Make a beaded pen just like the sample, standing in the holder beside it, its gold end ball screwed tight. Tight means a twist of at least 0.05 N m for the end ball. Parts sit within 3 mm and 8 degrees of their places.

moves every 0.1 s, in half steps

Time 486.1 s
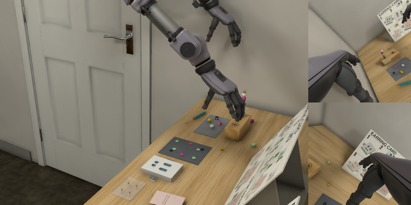C526 R557633511500600500587500451096t515488623i526605624m505606625r484606622l460602603e478527527 L570606613500600500413500549096t515512623i526395624m505394625r484394622l460398603e474559654

hold
Rm500498500
Rm500481499r501490501l500498501
Rm500456485r504458494l505476507
Rm500444462r505437467l511447495
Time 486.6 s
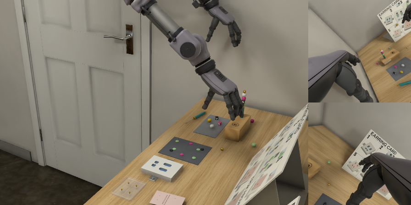C526 R557633511500600500587500451086t515488623i526605624m505574618r486578621l463588609e478527527 L570606613500600500413500549096t515512623i526395624m505394625r484394622l460398603e474559654

Ri500499500m500458456r504448447l512439467
Rm500481468r501476456l507460453
Rr500495478l502489465
Ri500501500m500499493r500499493l499502484
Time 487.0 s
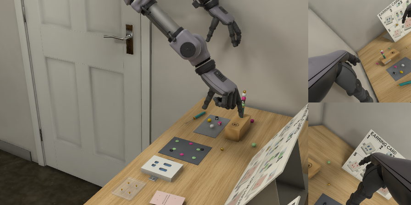C526 R557633511500600500587500451071t515488623i526604625m505543579r489539571l473537564e478527527 L570606613500600500413500549096t515512623i526395624m505394625r484394622l460398603e474559654

Ri500499501m500500495r500500495l500501494
Rt500503501i499492501r500501496 L479502498500508500500
Rt500507501i499488501 L444506493500518500500
Rt500510501i499488500l500500499 L409510493500528500500
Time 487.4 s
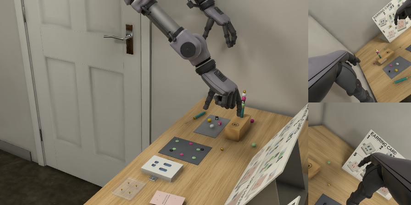C526 R557633511500600500587500451061t515493624i525595626m505544574r489540566l473537560e478527527 L563607612500600500417500556096t515512623i526395624m505394625r484394622l460398603e470559654

Rt500511501i499489496 L393512497500536500500
Rt500510498i499490491 L386514501500540500500
Rt500511493i499490487 L385514504501542502500
Rt500511489i499491488 L388514507499542502500
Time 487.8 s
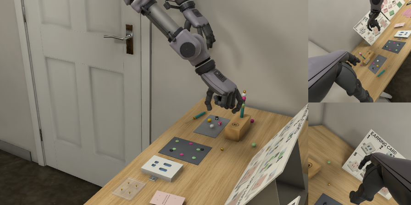C526 R557633511500600500587500451042t515505623i524582617m505544574r489540566l473538559e478527527 L543609612501600501433500575096t515512623i526395624m505394625r484394622l460398603e452556658

Rt500510486i499490493 L389512513499542502500
Rt500510490i499490497 L388514517499542502500
Rt500510494i499490499 L390514517501542502500
Rt500511498i499494499 L393514520500542500500
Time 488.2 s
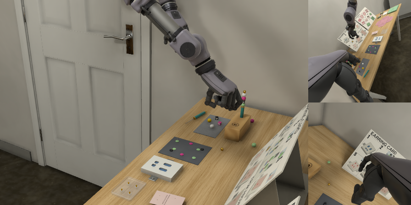C526 R557633511500600500587500451021t515520609i523568610m505544574r489540566l473538559e478527527 L517612616501600501462500592096t515512623i526395624m505394625r484394622l460398603e437551663

Rt500506500i500496500 L391514520498542501500
Rt500503500 L400514522499540502500
Ri500499500 L407512522501538502500
Rt500501500 L416510520501534502500
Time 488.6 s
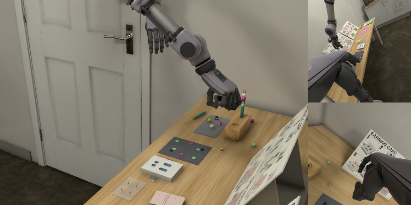C526 R557633511500600500587500451015t515525609i523566610m505544574r489540566l473538559e478527527 L497614620501600500488500599096t515512623i526395624m505394625r484394622l460398603e426543668

Rt500500499 L430508518499528502500
Rt500502499i500497499m500500499r500500499l500500499 L455506511499518502500
Rt500501500i500501500m500500501r500501500l500499500 L479504506
Ri500499500m500499500r500501500l500499500
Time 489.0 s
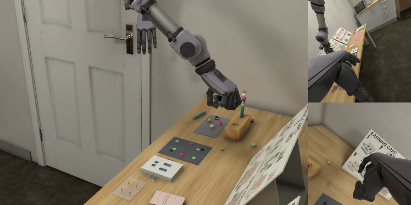C526 R557633511500600500587500451013t516526608i523565609m505543574r489540566l473537559e478527527 L489615622500600500499500600096t515512623i526395624m505394625r484394622l460398603e421540670

Rt500501501i500501501m500500501r500500501l500500501
hold
R499502498t500501500i500501500
R496506493497500497500
R489512482492498494500
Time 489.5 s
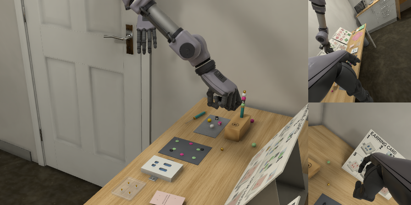C526 R556634510501600499587499451012t516527609i523565610m505543575r489540566l473537560e477528528 L489615622500600500499500600096t515512623i526395624m505394625r484394622l460398603e421540670

R483518469485496492500
R473526458480492489500e455546504
R464532452475490484500e440558507
R450532448470486482500e427562508
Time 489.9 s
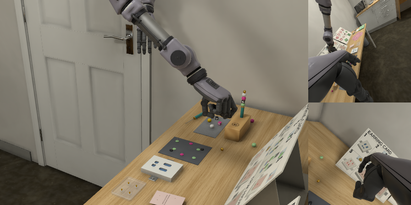C526 R551638502509599486589486456013t516527609i523566610m505543575r489540566l473537560e470535528 L489615622500600500499500600096t515512623i526395624m505394625r484394622l460398603e421540670

R442528450467480480500e415564510
R426526452465474479500e399568512
R413522464463468481500e388566517
R403514480462462484500e377560522
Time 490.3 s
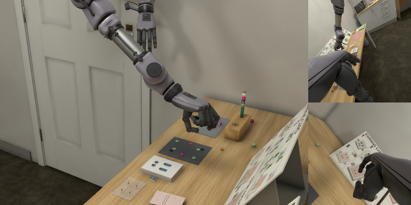C526 R538643492526590466591466478013t516527609i523566610m505543575r489540566l473537560e451548530 L489615622500600500499500600096t515512623i526395624m505394625r484394622l460398603e421540670

R393508497465456487500
R382504515466450491500
R376498531469444494500
R376494546473442499500
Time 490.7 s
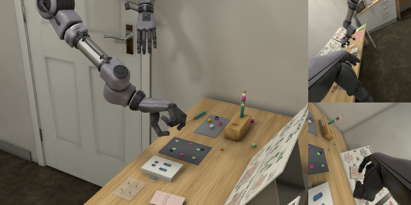C526 R516644494545579458589459519013t516527609i523566610m505543575r489540566l473537560e424556536 L489615622500600500499500600096t515512623i526395624m505394625r484394622l460398603e421540670

R374494555476442505500
R372494561480442510500
R376492562483446513500
R390488558488452516500 L500500500
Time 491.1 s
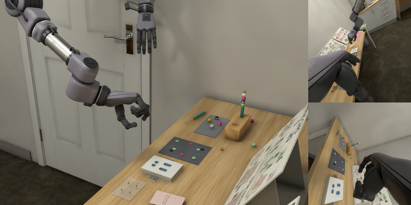C526 R490643507555577467576471559013t516527609i523566610m505543575r489540566l473537560e399556541 L489615622499600500499500600096t515512623i526395624m505394625r484394622l460398603e421540670

R401488553490458515500
R411490544492462515500
R429490535495470512500
R451492524496480509500
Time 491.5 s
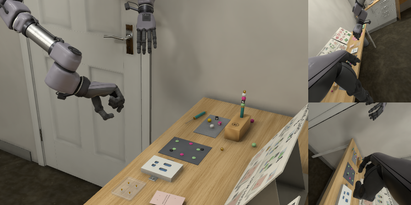C526 R472640517554581477560482578013t516527609i523566610m505543575r489540566l473537560e384551543 L489615622500600500499500600096t515512623i526395624m505394625r484394622l460398603e421540671

R471494515498488507500
hold
hold
hold
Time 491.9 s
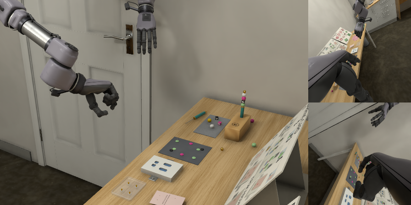C526 R468640519553582479556484581013t516527609i523566610m505543575r489540566l473537560e381550544 L489615622500600500499500600096t515512623i526395624m505394625r484394622l460398603e421540670

hold
hold
B500499504
B501498511
R500500500 B502497520
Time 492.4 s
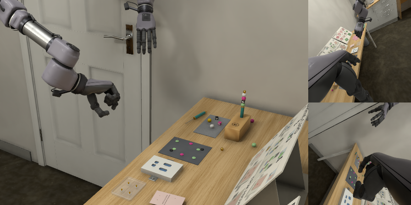C526 R470640519554582480554484582013t516527609i523566610m505543575r489540566l473537560e382550543 L489615623500600500497500600096t515512623i526395624m505394625r484394622l460398603e420540670

B503496529
B503495537
B504493546
B505492553
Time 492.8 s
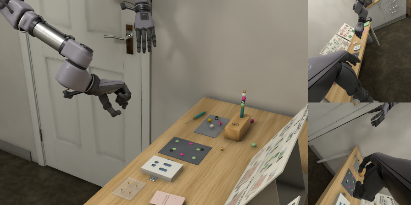C526 R480640520555582486545484588013t516527609i523566610m505543575r489540566l473537560e389550535 L487615626500600500486500599096t515512623i526395624m505394625r484394622l460398603e414540666

B505491560
R500500500 B506490567
B507489573
B508489578
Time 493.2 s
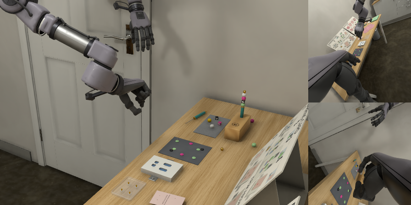C526 R494640525557582495530485594013t516527609i523566610m505543575r489540566l473537560e403550524 L484615630500600499470500595096t515512623i526395624m505394625r484394622l460398603e404540656

B508488581
B507488584
B508487587
B508488586
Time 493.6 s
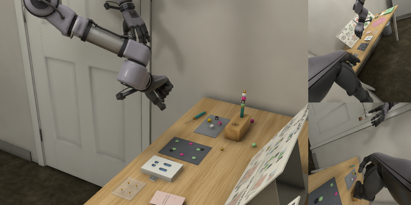C526 R515640537556582511504485599013t516527609i523566610m505543575r489540566l473537560e425550513 L477615636500600499445500584096t515512623i526395624m505394625r484394622l460398603e394540642

B508487587
B508487587
B508487587
B508488583
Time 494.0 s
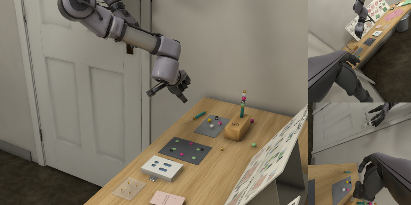C526 R529640550553582523482485597013t516527609i523566610m505543575r489540566l473537560e449550507 L471615638500600499428501570096t515512623i526395624m505394625r484394622l460398603e388540624

B508489580
B508489577
B507490571
B506490564
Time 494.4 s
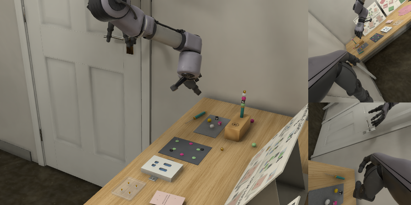C526 R541640568546582535460485590013t516527609i523566610m505543575r489540566l473537560e472550507 L463615640500600499414501551096t515512623i526395624m505394625r484394622l460398603e386540609

B505491559
B504492551
B504494544
B503495536
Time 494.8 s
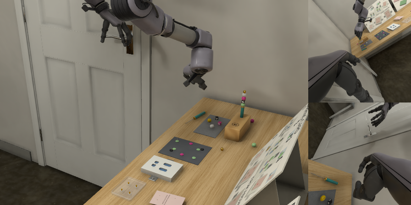C526 R545640580540582541447485584013t516527609i523566610m505543575r489540566l473537560e487550510 L458615640500600500408500538096t515512623i526395624m505394625r484394622l460398603e387540597

B502496527
B501497518
B501499509
hold
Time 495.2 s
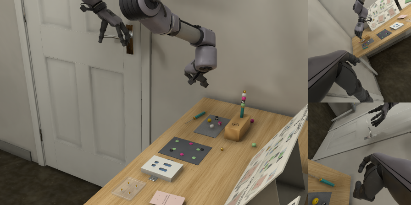C526 R547640584538582542443484581013t516527609i523566610m505543575r489540566l473537560e492550511 L457615640500600500406500534096t515512623i526395624m505394625r484394622l460398603e388540593

hold
hold
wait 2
R500502500 L500502500
R500510500e500510500 L500510500e500510500
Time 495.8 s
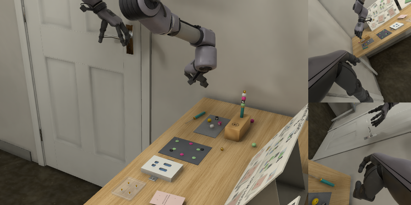C526 R546640584538582542444484581013t516527609i523566610m505543575r489540566l473537560e492550512 L457615640500600500406500534096t515512623i526395624m505394625r484394622l460398603e388540593

R500524500e500524500 L500524500e500524500
R500538500e500538500 L500538500e500538500
R500550500e501546504 L500550500e500544503
R500554500e503548508 L500554500e500546503
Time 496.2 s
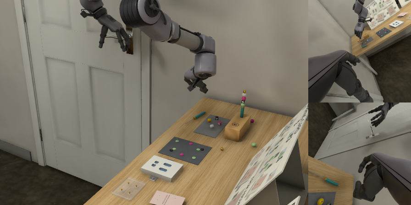C526 R547647584538582542443484581013t516527609i523566610m505543575r489540566l473537560e493557512 L457623640500600500406500534096t515512623i526395624m505394625r484394622l460398603e388546593

R500550500e501546504 L500550500e500544503
R500542500e500544500 L500544500e500544500
R500544500e500544500 L500544500e500544500
R500544500e500544500 L500542500e500544500
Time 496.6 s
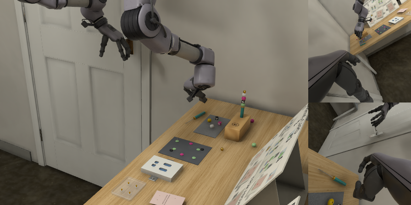C526 R546656584538582542444484581013t516527609i523566610m505543575r489540566l473537560e493566513 L457631640500600500406500534096t515512623i526395624m505394625r484394622l460398603e388556594

R501542502e500544500 L500542500e500542500
R500542500e500544500 L500542500e500542500
R500542500e500544500 L500544500e500544500
R500538500e498542497 L500538500e499542498
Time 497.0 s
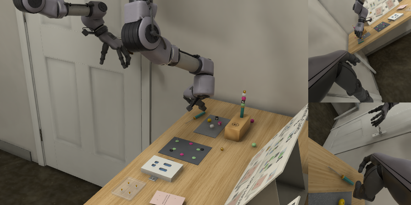C526 R546666584538582542444484581013t516527609i523566610m505543575r489540566l473537560e493575513 L457641640500600500406500534096t515512623i526395624m505394625r484394622l460398603e388564594

R500528500e496538491 L500526500e499538496
L499512498
hold
hold
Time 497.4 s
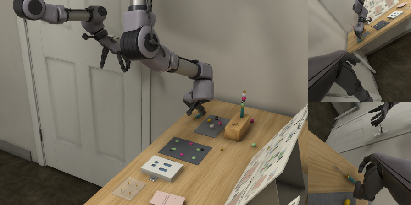C526 R546669584538582542444484581013t516527609i523566610m505543575r489540566l473537560e492580511 L457645640500600500406500534096t515512623i526395624m505394625r484394622l460398603e388569593

L501502502
hold
R500504500
R501518504
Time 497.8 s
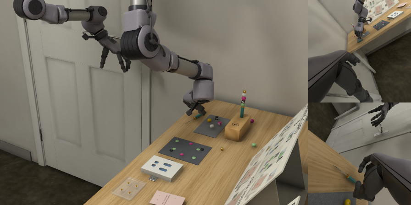C526 R546670584538582542444484581013t516527609i523566610m505543575r489540566l473537560e492580512 L457645640500600500406500534096t515512623i526395624m505394625r484394622l460398603e388569593

R500532510500498500500
R500536510
R499532506
R500526500
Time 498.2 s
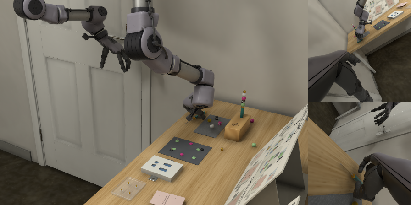C526 R547676585538582543443484581013t516527609i523566610m505543575r489540566l473537560e495582517 L457645640500600500406500534096t515512623i526395624m505394625r484394622l460398603e388569593

R500522500
R501514502
hold
hold
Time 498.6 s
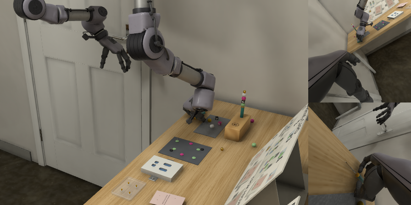C526 R547679585538582543443484581011t515528607i523566609m505543575r489540566l473537560e496583519 L457645640500600500406500534096t515512623i526395624m505394625r484394622l460398603e388569593

Rt501502501i500497500
Rt501503501i500495500
hold
Rt501503501i499495500
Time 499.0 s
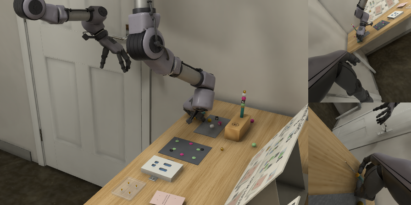C526 R547679585538582543443485581007t514530608i522562609m505543575r489540566l473537560e496583519 L457645640500600500406500534096t515512623i526395624m505394625r484394622l460398603e388569593

Ri499496501
R497504500t501502501i499496501
Rt501503500i499496500
Rt501504500i499495500
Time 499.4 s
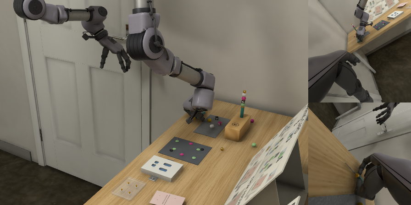C526 R547678586538582543443484581003t515533608i522557609m505543575r489540566l473537560e496583519 L457645640500600500406500534096t515512623i526395624m505394625r484394622l460398603e388569593

Rt501504500
Rt501499500i500500501
Rt501502499i500499499m500500499r500500499l500500499
Rt502504498i500496498m500500497r500500497l500500497
Rt501506497i499494497
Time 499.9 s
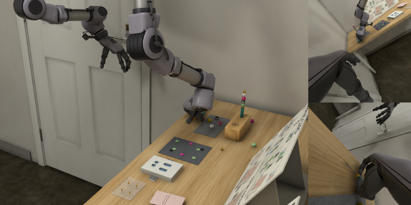C526 R547679586538582543443484581001t515534608i522556609m505544573r489540565l473537558e496583519 L457645640500600500406500534096t515512623i526395624m505394625r484394622l460398603e388569593

Rm500500497r500500497
Rt501506498m500500497r500500497l500500498
Rm500500497r500500497l500500498
Rm500500497r500500497l500500498
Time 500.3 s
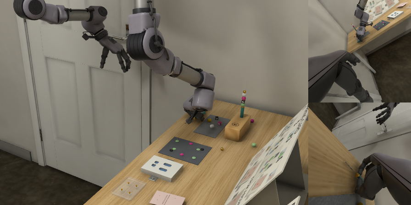C526 R547679586538582543443484581000t515535608i522556609m505544569r489540561l473537556e496583519 L457645640500600500406500534096t515512623i526395624m505394625r484394622l460398603e388569593

Rm500500497r500500497l500500498
hold
R499498496t501507497i499493497m500500497r500501497l500501498
R499488496m500500497l500501498
R499480498501500502500i500492496m500500497
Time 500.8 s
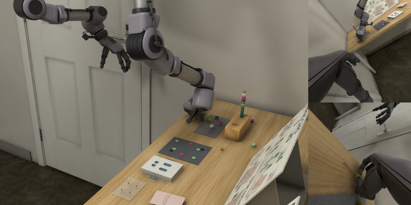C526 R546678585538582543443484581000t514535608i522556609m505544565r488541557l473538553e496583518 L457645640500600500406500534096t515512623i526395624m505394625r484394622l460398603e388569593

R501476502501502504500t502505498i500494497m500501498r500501499l500501498
R501466502502510513500t502502499i500496498r500502499
R503452500503520528500m500501500r500501500l500501500
R503438498503526538500m500500501r500500501
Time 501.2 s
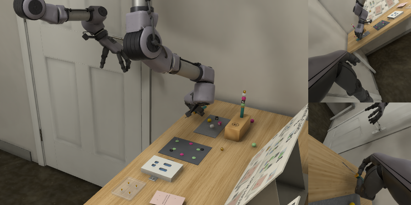C526 R546672586534584542448480583001t515534608i522556609m505545563r488543556l472539551e494581514 L457645640500600500406500534096t515512623i526395624m505394625r484394622l460398603e388569593

R506430501505530544500t501504499
R506428501504534546500i500495497
R504430502506534548500t501506498m500500499r500500499l500501499
R506432498506534548500i499494496r500501499
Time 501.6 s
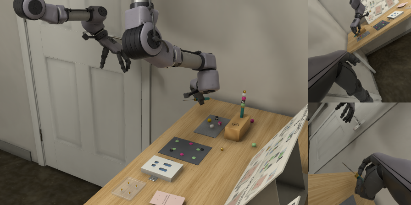C526 R547657585513591539480464591001t515534608i522555609m505544564r488542557l472540552e494576505 L457645640500600499406500534096t515512623i526395624m505394625r484394622l460398603e388569593

R511434494506534548500t501507497i499493496
R516444485504534546500t502508497i500492495
R525456479504532546500
R530468470506534548500i499492495
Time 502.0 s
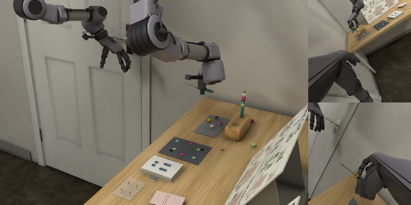C526 R548646583494591540510460591000t514535608i522555609m505544563r488543556l472540551e500570495 L457645640500600500406500534096t515512623i526395624m505394625r484394622l460398603e388569593

R537478465506534548500t502508497
R539490459504532546500
R544498452504532546500
R548502447504532546500t502507497i499493496m500501499
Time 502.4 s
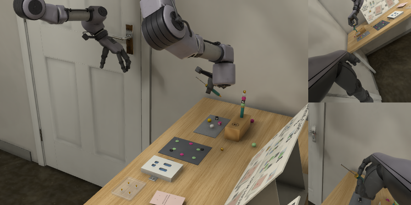C526 R556642575473583549548468582000t514535608i522555609m505544563r488543556l472540551e510563489 L457645640500600500406500534096t515512623i526395624m505394625r484394622l460398603e388569593

R550502443504534546500t502504499i500495498
R551502445504534546500t502503499i500496498m500500501
R551504445503534548500r500499501l500499501
R550504443503532548500m500499502
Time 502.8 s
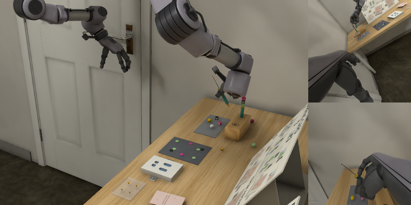C526 R565642565461572558571483569001t515534608i522555610m505545563r488543556l472540551e518558487 L457645640500600500406500534096t515512623i526395624m505394625r484394622l460398603e388569593

R548504444504532546500
R545504447504534546500
R540504453504534546500
R531512462503528540500
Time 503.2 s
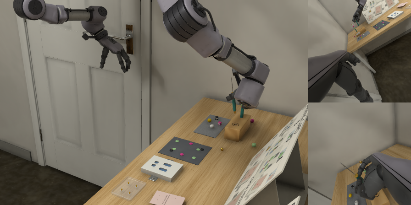C526 R574642555455555570586508550000t515534608i522555610m505544565r488542557l472539552e523557488 L457645640500600500406500534096t515512623i526395624m505394625r484394622l460398603e388569593

R519520476503520530500
R509522488501512519500i500495497r500500501
Rt501504499i500496497
R500504497498502501500
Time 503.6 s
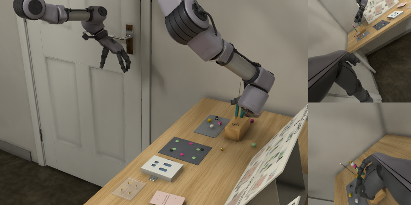C526 R577645550454544577589525538001t515534609i522555610m505544565r488542557l472539552e524560492 L457645640500600500406500534096t515512623i526395624m505394625r484394622l460398603e388569593

hold
Rm500500501
hold
hold
R502510499502494499500
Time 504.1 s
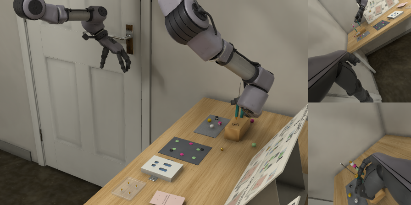C526 R578645550455545577589525538001t515534609i522555609m505544565r488542558l472539552e524560491 L457645640500600500406500534096t515512623i526395624m505394625r484394622l460398603e388569593

R502520499502488499500
R501526502
R500528500500496500500t501505498i500495497m500500499
R499530498t501504499i500496498
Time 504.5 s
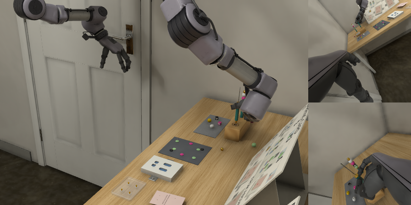C526 R578649550451544575587524543001t515534609i522555609m505544565r488542558l472539552e526564498 L457645640500600500406500534096t515512623i526395624m505394625r484394622l460398603e388569593

R500526500
R500522500
R500518500t501504498m500500501
R500516500
